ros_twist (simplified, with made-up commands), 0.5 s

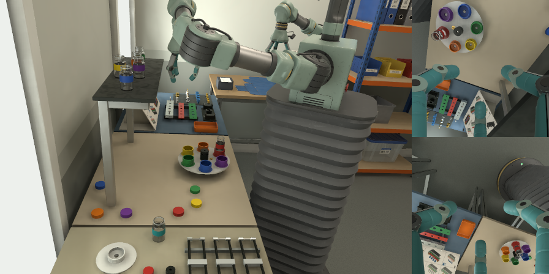R 294 -428 1222, 0 0 -100, -40 92 0, 73, tips 0 -44 146, 39 22 146, -38 22 146. L 491 229 1233, 3 -10 -99, 14 99 -9, 66, tips 0 41 147, 35 -20 147, -36 -21 146. Base. Camera -57 1203 1539, 36 -82 -44, -90 -43 7

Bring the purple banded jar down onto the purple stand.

right_twist: {linear: {x: 0.000, y: 0.000, z: 0.000}, angular: {x: 0.00, y: 0.00, z: 0.00}}
right_gripper: {position: 0.073}
right_thumb: {thumb_x: 0.000, thumb_y: 0.000, thumb_z: 0.000}
right_index: {index_x: 0.000, index_y: 0.000, index_z: 0.000}
right_middle: {middle_x: 0.000, middle_y: 0.000, middle_z: 0.000}
left_twist: {linear: {x: 0.126, y: 0.130, z: 0.130}, angular: {x: -0.05, y: 0.02, z: 0.63}}
left_gripper: {position: 0.066}
left_thumb: {thumb_x: 0.000, thumb_y: 0.000, thumb_z: 0.000}
left_index: {index_x: 0.000, index_y: 0.000, index_z: 0.000}
left_middle: {middle_x: 0.000, middle_y: 0.000, middle_z: 0.000}
cmd_vel: {linear: {x: 0.000, y: 0.000}, angular: {z: 0.000}}
